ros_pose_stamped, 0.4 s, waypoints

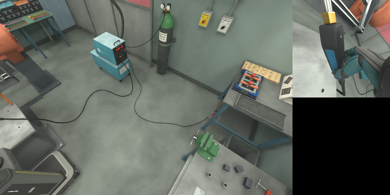R 545 -130 246, 1 0 -100, 83 -55 1, 33, tips 15 17 105, 18 63 105, 3 63 105. Base. Camera -1016 -712 1325, 36 -44 -83, -79 -61 -2
pose: {position: {x: 0.5453, y: -0.1302, z: 0.2463}, orientation: {x: 0.881, y: 0.472, z: 0.003, w: 0.003}}
gripper: {position: 0.0335}
thumb: {thumb_x: 0.0149, thumb_y: 0.0167, thumb_z: 0.1046}
index: {index_x: 0.0181, index_y: 0.0629, index_z: 0.1053}
middle: {middle_x: 0.0026, middle_y: 0.0628, middle_z: 0.1049}
base: {forward: 0.0000, left: 0.0000, turn_left: 0.000}

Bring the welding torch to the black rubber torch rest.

pose: {position: {x: 0.5028, y: -0.2072, z: 0.3024}, orientation: {x: 0.913, y: 0.408, z: -0.002, w: 0.000}}
gripper: {position: 0.0185}
thumb: {thumb_x: 0.0188, thumb_y: 0.0495, thumb_z: 0.0922}
index: {index_x: 0.0168, index_y: 0.0409, index_z: 0.0985}
middle: {middle_x: 0.0038, middle_y: 0.0535, middle_z: 0.1019}
base: {forward: 0.0002, left: 0.0000, turn_left: 0.000}
